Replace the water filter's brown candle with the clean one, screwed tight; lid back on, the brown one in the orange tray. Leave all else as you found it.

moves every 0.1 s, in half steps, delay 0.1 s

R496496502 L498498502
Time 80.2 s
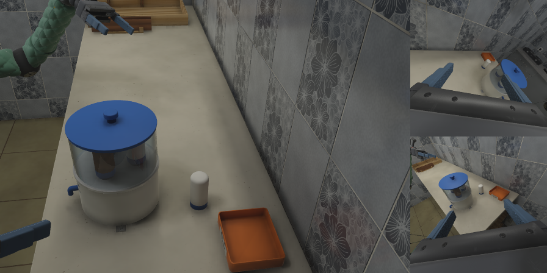C536 R437599339545544578589491454110e343676271 L435610530576536446454471416110e317675611

B503500500
B511500500
R500498502 B520500500
L504502502 B526500500
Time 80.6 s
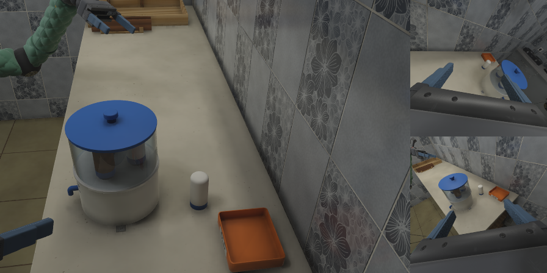C536 R439599340545544578588491454110e344676272 L438609531576536446454471416110e319675612

B529500500
B525500500
B518500500
B508500500
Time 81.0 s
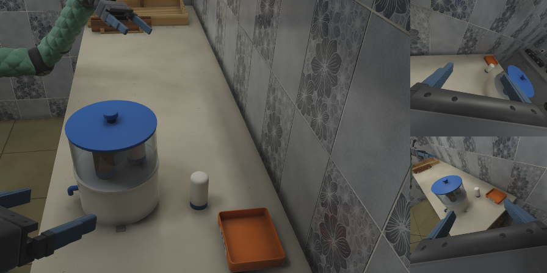C536 R451600343544544578589491454110e355676274 L450611534576536446454470416110e330675614

hold
hold
hold
hold
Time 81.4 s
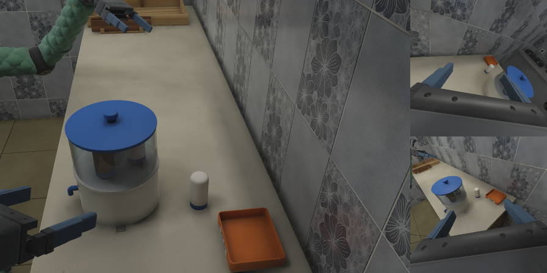C536 R451599343545544578589491454110e357676275 L449609534576536446454471416110e331675615

hold
hold
hold
R496500510500508510500 L494498482504500502500
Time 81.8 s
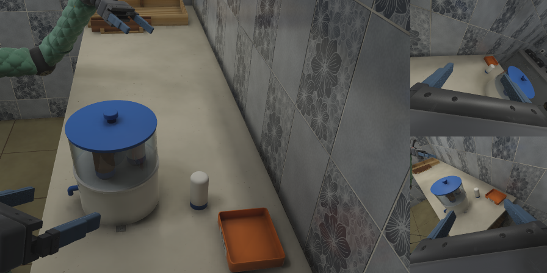C536 R452599343545544578589491454110e357676275 L450610534576536446454471416110e332675615

R498506520500518520492 L493502458506498504492
R495512528501532532500 L490502432510498508500
R495516536503542540493 L486504412514498510487
R493516540503548544500 L482502398518496512500
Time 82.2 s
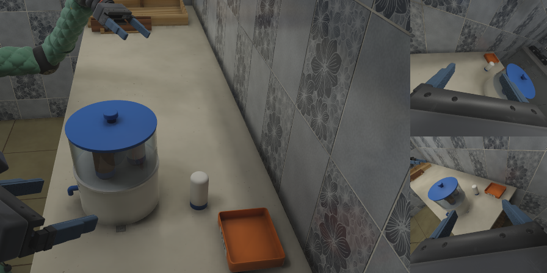C536 R451602347549552570580507440097e354671271 L449611523575543449456473414097e337673613

R493516542503550542494 L483504394518496512494
R493514540503550538500 L482502400516498512500
R493512538503548534500 L484504408514498512500
R493510532503540526494e469376475 L486500426512498508494
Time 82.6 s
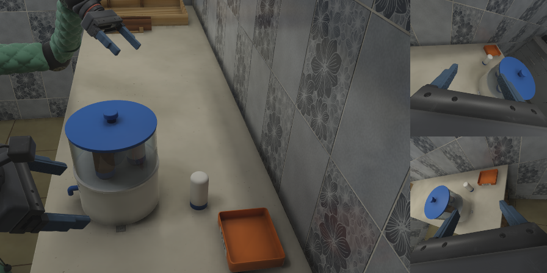C536 R451606356553566553548528417091e348651264 L446612501571555457461481410091e351664605

R491506522504532518500e467394479 L489500444510500506500
R492506516504526512500e452380483 L491500456508500506500
R494504512504524510500e450366491 L491500460506500506500
R494502514502524510500e456368497 L491500460506498506500
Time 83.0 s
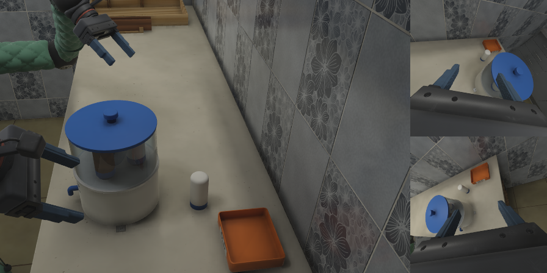C536 R451609360555572542523535409085e341628259 L444613489569562461462485409085e361658598

R494504520504526512495e468366509 L491498452506498506494
R493508528504538516500e475346523 L488502434510500508500
R491512532506550520494e485332540 L486502414514500510495
R491514540506560520500e497326556 L482502398516498512500
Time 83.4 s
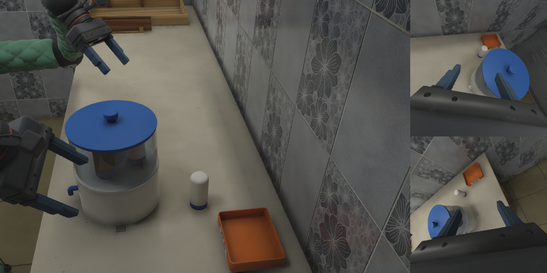C536 R450610365556577529496538408074e332601260 L442614476565568466463489408074e369653590

R491514540508564516495 L483502394516498512494
R491512540508564514500 L482502396516498512500
R491512538506562510497 L482500402516498512500e550424425
R491510534504554506500 L484500420514500510500e535422441
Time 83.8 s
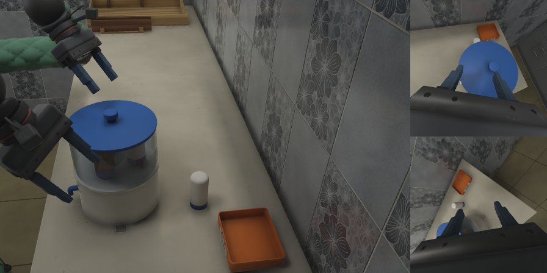C536 R449614373555583508451539422066e332567274 L440615454559577475466496406068e383643572

R491504526504540504500 L487498444508500508500e525450457
R494500514502522502500 L491498470504500504500e517486470
L494496488502500502497
L498496502500500500500
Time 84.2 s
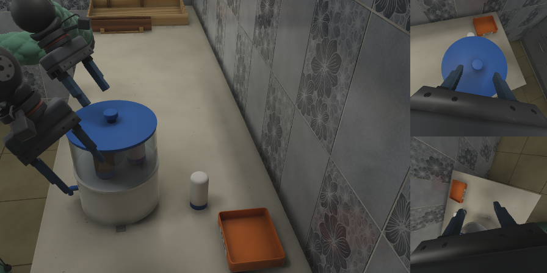C536 R448616377553585495433539437066e335550287 L438615443555581481466501406068e389631563

L498498504498500500497
hold
hold
hold
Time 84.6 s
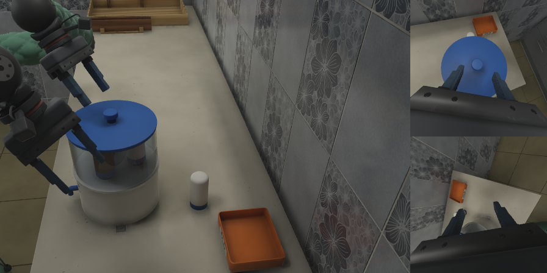C536 R448616377553585496433539437066e335549287 L438615443555581480466500406065e389631563

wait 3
R496492502 L496494502
R494492502
L494494502
L496496502
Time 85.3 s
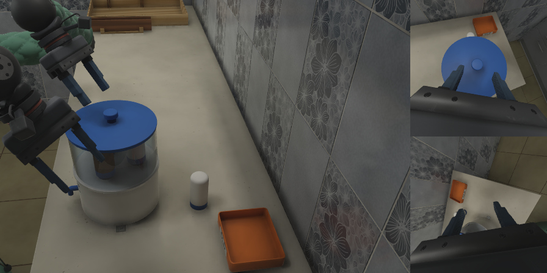C536 R448615377553585496433539437066e334549286 L438615443555581480466500406065e389631563

hold
L498498502500500500497
L506510500
L516526498
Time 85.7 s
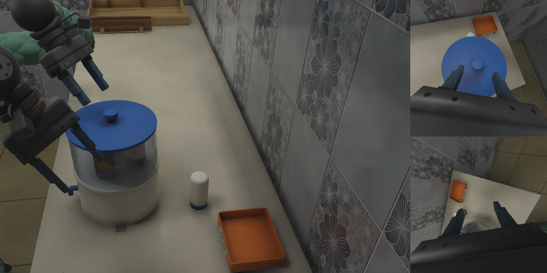C536 R448615377553585496433539437066e334549286 L438615443555581480466500406065e389631563

L526540497500500500494
L530544495
L528542493
L522536493
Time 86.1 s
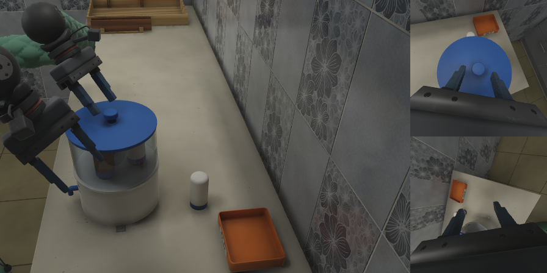C536 R448615377553585496433539437066e334549286 L443623442555581480466500406058e389635562

L512520496
L504506500
hold
L496496502500500500460
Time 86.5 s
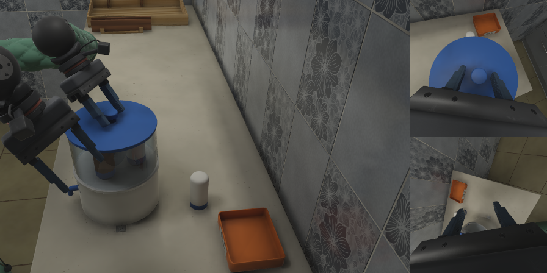C536 R448615377553585496433539437066e334549286 L447628441555581480466500406058e389638562

L496496500500500500460
L498496500500500498460
L498498502500500498464
hold
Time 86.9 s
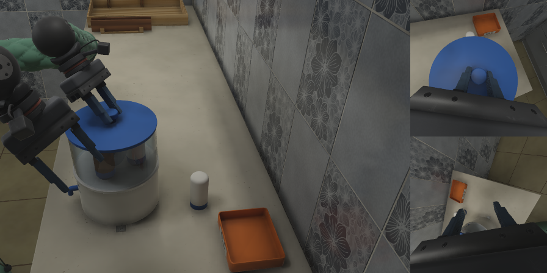C536 R448615377553585496433539437066e334549286 L447628441555581480466500406033e389638562

hold
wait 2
L498478502
L496458508
L491450532500496500500
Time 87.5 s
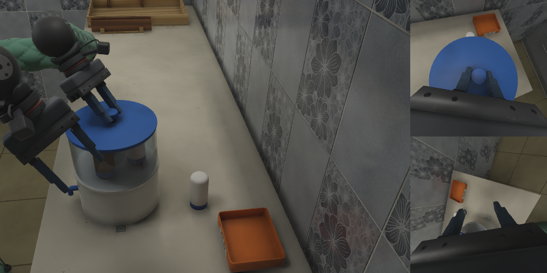C536 R448616377553585496433539437066e334549286 L447627441555581480466500406033e389638562

R496496504502500500500 L486458562500490500500
R496500520504504504500 L482474592500486502500
R493504538506510510500 L479488606500484502500e460496573
R490508560510516516500 L481494616500482500500e450492585
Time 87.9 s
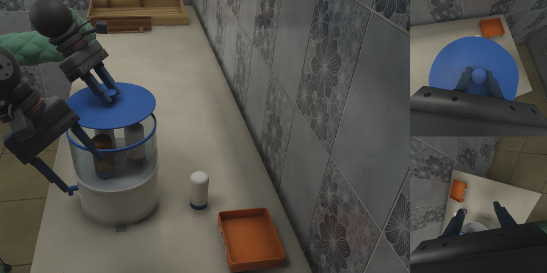C536 R447616378552585497432539438066e335549287 L445619452556581484472500404033e386634569

R488512576513522520500 L479496610500482500500
R488514584513526524500 L477494609500482500500e442482583
R486516584511526526497e576476570 L479498608502484500500e434470584
R486514586511526526500e585496562 L479492612502484500500e432478582
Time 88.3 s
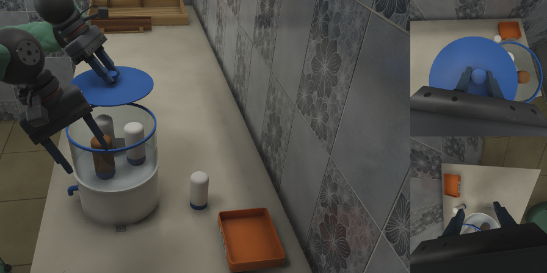C536 R446619393539592497418533452066e344538300 L441619476557581491484500401033e374631587

R486516584511526524500e593516550 L479494608500484500500e436502570
R486512586511528524500e599526544 L479492606500482500500
R486514584509526526500e593518554 L480494600500484500500
R486514586507526526500e584508568 L482496584500488500500
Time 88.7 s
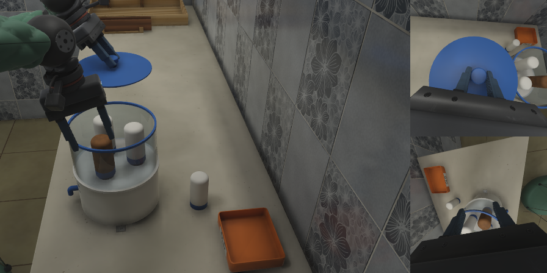C536 R443622411521598498406520472063e361540310 L437619499558581498496500400033e360628603

R486510582505526524500e580516564 L486496562500490498500
R488508566504522520500e567518554 L491496532
R491506544502514514500e547508545
R493500522502508506500
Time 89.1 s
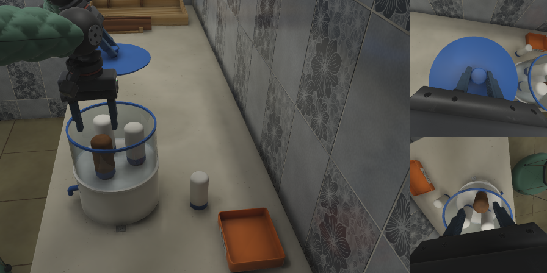C536 R441625427503600500400503490063e375542321 L435619512559581502504500400033e351629611

R496498508
hold
hold
hold
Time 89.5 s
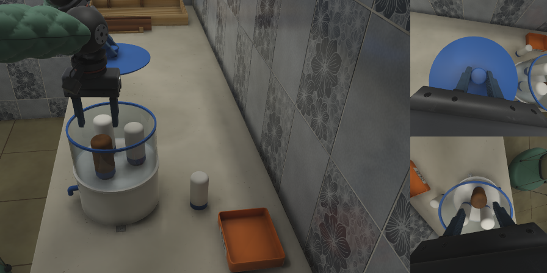C536 R441626430500600500400500494063e376541324 L435618512559581503504501400033e351629611

hold
R498498498 L500498500
R498498498
hold
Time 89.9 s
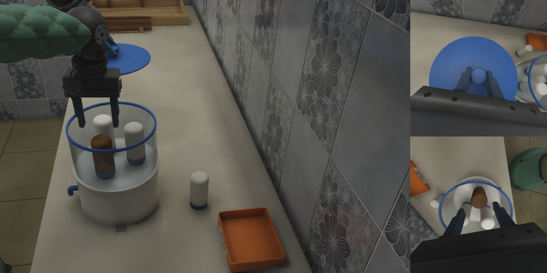C536 R441626430500600500400500494063e376541324 L435619512559581503504500400033e351629611

hold
R498508500500506500497
R496522500500514500500
R496534500500516500500
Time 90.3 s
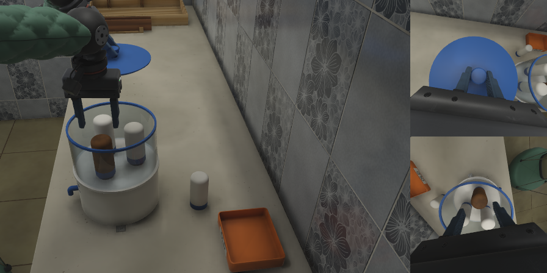C536 R441627430500600500400500495063e377541324 L435619512559581503504500400033e351629610

R496542500500512500500e524510517
R496550500e530516517
R496552500500502500500e532520517
R498550500e532518517
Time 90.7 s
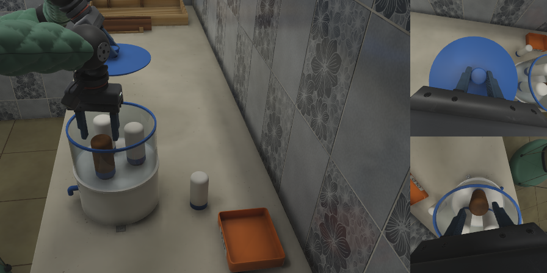C536 R441636430500600500400500504060e379542325 L435619512559581503504500400033e351629610

R498542500500500500497e530518515
R496524500500500500497
hold
hold
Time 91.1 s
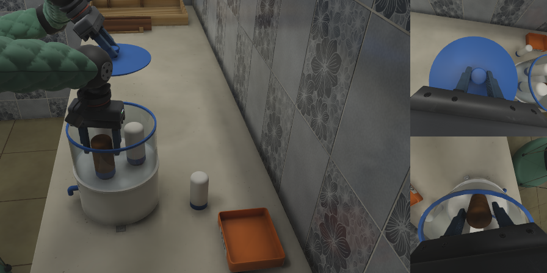C536 R441645430500600500400500504058e382544326 L435619512559581503504500400033e351629610

R498496500500500500460
R498498500500500500460
R498498500500500500490
R498498500500500500490
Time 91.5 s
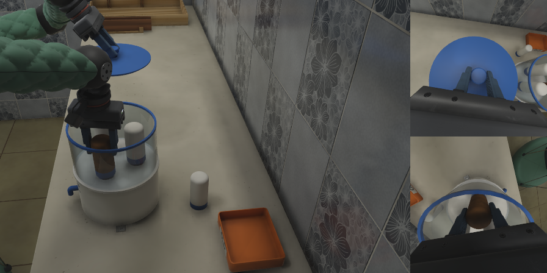C536 R440645430500600500400500504047e382544326 L435619512559581503504500400033e351629610

R498498500500500500490
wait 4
R498498500500454500500
R498496500500408500500e534548483
R498496500500384500500
R498494500500382500500e537558479
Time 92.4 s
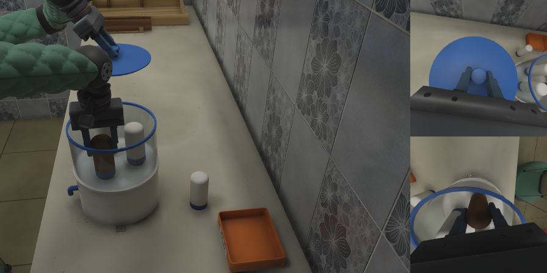C536 R441645430500600500407500463047e384548324 L435619512559581503504500400033e351629610

R496494500500386500500
R496494500500384500500e532554485
R496492500500386500500
R496492500500386500500e528546491
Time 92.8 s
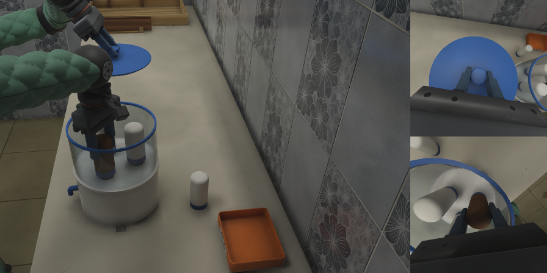C536 R441645430500600500465500406047e389559318 L435619512559581503504500400033e351629611

R496492498500384500500e526546493
R496490498500384500500e526544495
R496490498500384500500e524540497
R496490498500384500500e522536499
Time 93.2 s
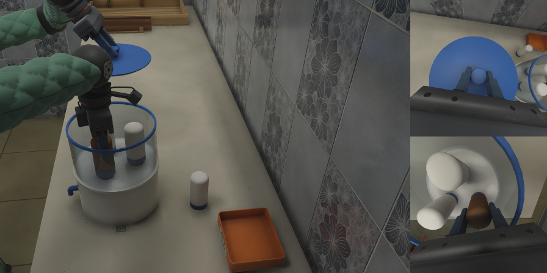C536 R441645430500600500546500411047e392567315 L435619512559581503504500400033e351629611

R496490496500384500500e520536498
R496490496500384500500e520536498
R496490496500386500500e520534500
R496490494500386500500e520532502
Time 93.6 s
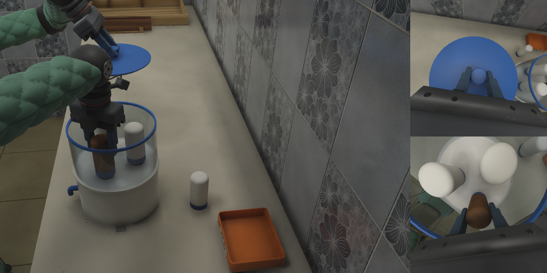C536 R441645431500600500597500476047e395574313 L435619512559581503504500400033e351629611

R498490494500386500500e518530502
R498490494500386500500e516528502
R498490494500384500500e516530504
R500490494500386500500e518532504
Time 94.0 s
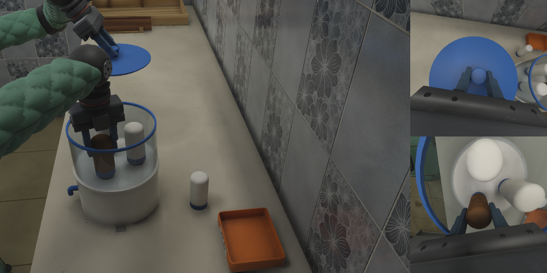C536 R440645431500600500583500556047e397580311 L435619512559581503504500400033e351629611

R500490494500386500500e516528504
R500490494500386500500e516524506
R500490496500384500500e516524506
R500490496500386500500e516526506
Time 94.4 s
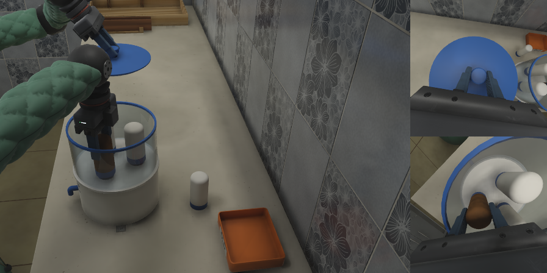C536 R440645430500600500514500599047e399585310 L435619512559581503504500400033e351629610

R500490496500386500500e514524506
R500490496500396500500e514522508
R500490498500430500500
hold
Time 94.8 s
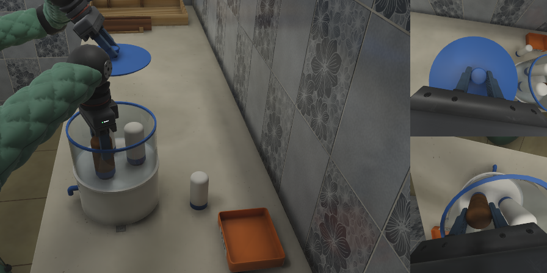C536 R440645430500600500440500580047e400590310 L435619512559581503504500400033e351629610

R500490498
hold
R500490498500500500510
hold
hold
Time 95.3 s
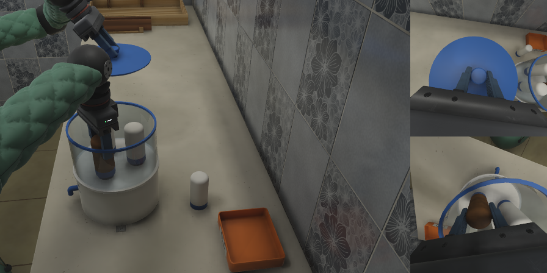C536 R440645430500600500436500577046e401591310 L435619512559581503504500400033e351629610

hold
R498496500500510500500
R498498502500548500500e506496510
R498498502498588500500
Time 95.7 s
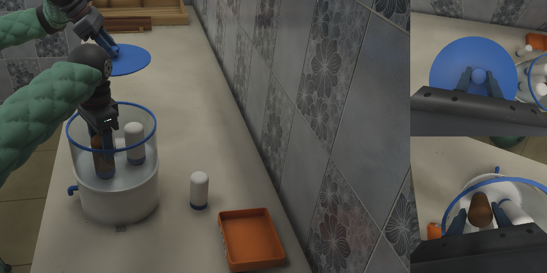C536 R441644429500600500441500581056e400590310 L435619512559581503504501400033e351629610

R498498502498608500500e504486512
R496496502500614500500
R496498502500614500500e502484512
R498496502500614498500
